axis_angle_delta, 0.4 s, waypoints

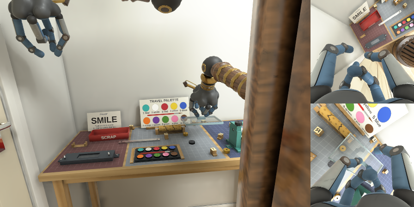R 608 -182 117, 48 -9 -87, -19 -98 0, 24, tips 0 -12 179, 60 0 179, 0 32 181, 26 0 113. L 541 433 448, 39 0 -92, 0 -100 0, 30, tips 0 22 179, 50 0 179, 0 -27 179, 26 0 114. Camera -128 247 402, 94 -25 -25, -27 -96 -6

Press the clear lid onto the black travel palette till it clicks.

right position: -5.1 14.0 1.9; rotation: -0.06 0.09 -0.99 0.5; gripper: 1.0; thumb: 0.0 0.8 -0.5; index: 0.0 0.0 0.0; middle: 0.0 -1.1 -0.5; ring: 0.0 0.0 0.0
left position: 0.0 0.0 0.0; rotation: -0.97 -0.02 -0.22 0.1; gripper: 2.9; thumb: 0.0 0.0 0.1; index: 0.0 0.0 0.0; middle: 0.0 0.0 0.0; ring: 0.0 0.0 0.0
